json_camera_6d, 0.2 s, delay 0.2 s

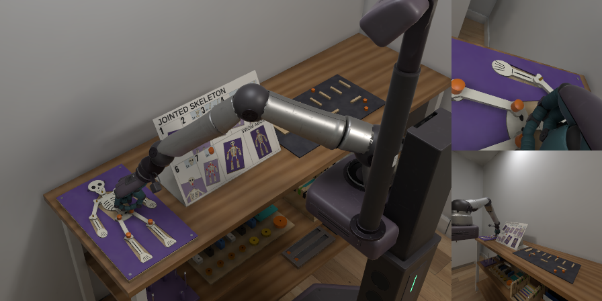R -297 184 1804, -1 75 66, -99 10 -12, 0, tips 17 40 105, 20 51 106, 6 43 66, -9 40 59, -21 40 53. Base. Camera 1364, 0 -75 -66
{"arm": {"position": [-0.297, 0.184, 1.804], "rotation": [0.157, 0.651, -0.743, -0.988, 0.097, -0.123], "gripper": 0.000, "thumb": [0.017, 0.040, 0.105], "index": [0.020, 0.051, 0.106], "middle": [0.006, 0.043, 0.066], "ring": [-0.009, 0.040, 0.059], "little": [-0.021, 0.040, 0.053]}, "base": [0.000, 0.000, 0.000]}

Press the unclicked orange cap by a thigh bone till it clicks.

{"arm": {"position": [-0.295, 0.174, 1.797], "rotation": [0.158, 0.649, -0.744, -0.987, 0.105, -0.118], "gripper": 0.000, "thumb": [0.021, 0.059, 0.093], "index": [0.023, 0.033, 0.094], "middle": [0.007, 0.044, 0.063], "ring": [-0.010, 0.041, 0.057], "little": [-0.021, 0.041, 0.051]}, "base": [0.000, 0.000, 0.000]}
